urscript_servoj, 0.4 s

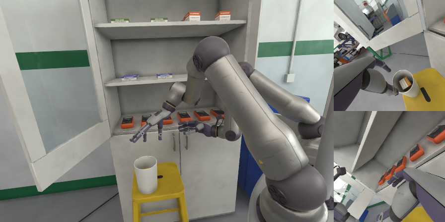R joints -34 55 135 16 -90 71, 516 45 927, 55 83 -8, 84 -55 -1, 90, tips 17 -2 137, 27 104 138, 6 105 138, -17 105 134. L joints -21 33 109 -65 66 130, 538 215 929, 0 0 -100, -40 -92 0, 89, tips 21 -33 141, 28 -107 138, 5 -170 111, -22 -160 106. Camera -11 627 1264, 72 -64 -28, -68 -73 -5
servoj([-0.5879, 0.9623, 2.3645, 0.2817, -1.5711, 1.2459]) # right
rq_move(38) # right
set_thumb([0.017, -0.002, 0.137]) # right
set_index([0.027, 0.104, 0.138]) # right
set_middle([0.006, 0.105, 0.138]) # right
set_ring([-0.017, 0.105, 0.134]) # right
servoj([-0.3738, 0.5835, 1.9104, -1.1305, 1.1500, 2.2604]) # left
rq_move(41) # left
set_thumb([0.021, -0.033, 0.141]) # left
set_index([0.028, -0.107, 0.138]) # left
set_middle([0.005, -0.170, 0.111]) # left
set_ring([-0.022, -0.160, 0.106]) # left

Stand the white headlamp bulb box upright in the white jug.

halt
